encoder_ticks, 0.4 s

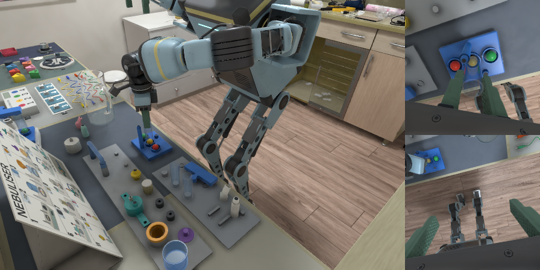R joints 150 33 -77 103 -56 111 -100, 396 -136 434, 0 0 -100, 0 -100 0, 110. L joints 129 17 -110 93 99 -74 43, 510 56 113, 0 2 -100, -49 -87 -2, 28. Torso joints 373. Base. Camera 835 755 613, -51 -62 -60, -78 63 0
3753,2423,1173,3224,1409,3308,908,110,3518,2243,796,3101,3171,1208,2537,28,373,0,0,2048

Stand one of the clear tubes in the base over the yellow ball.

3753,2423,1173,3224,1409,3308,908,110,3498,2239,789,3089,3159,1216,2533,26,373,0,0,2048
